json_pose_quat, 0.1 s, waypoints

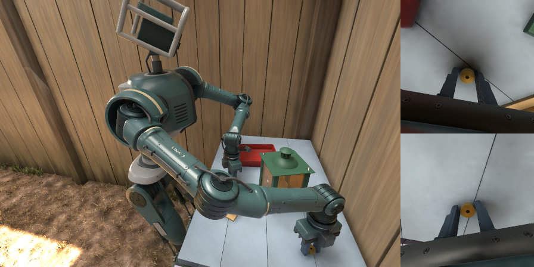R 577 -234 14, 0 1 -100, 89 46 0, 31. L 304 41 16, 1 1 -100, 46 -89 0, 33. Base. Camera 385 -665 614, -27 85 -45, 96 27 -6
{"right": {"position": [0.577, -0.234, 0.014], "rotation": [0.001, -0.520, -0.854, -0.002], "gripper": 0.031}, "left": {"position": [0.304, 0.041, 0.016], "rotation": [0.003, -0.972, -0.236, -0.006], "gripper": 0.033}, "base": [0.000, 0.000, 0.000]}

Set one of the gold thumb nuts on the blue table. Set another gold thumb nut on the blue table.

{"right": {"rotation": [0.003, -0.525, -0.851, -0.002], "gripper": 0.040}, "left": {"rotation": [0.004, -0.971, -0.237, -0.005], "gripper": 0.040}}
